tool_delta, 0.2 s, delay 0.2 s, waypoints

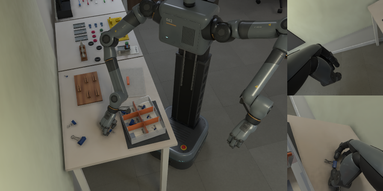R -239 1384 969, -1 100 0, -65 -1 -76, 16, tips 17 24 107, 26 68 109, 6 44 75, -13 41 66. L 390 1122 715, 0 100 1, 75 -1 66, 15, tips 17 -31 123, 25 -63 125, 6 -63 125, -13 -41 67. Base. Camera 1383, -2 74 67, 100 3 0

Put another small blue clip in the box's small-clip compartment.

R500499503500500502501t499499500i500501501m500500500r500500499 L500500501500500500501t500500500i500500500m500500500r500500500 B501500500
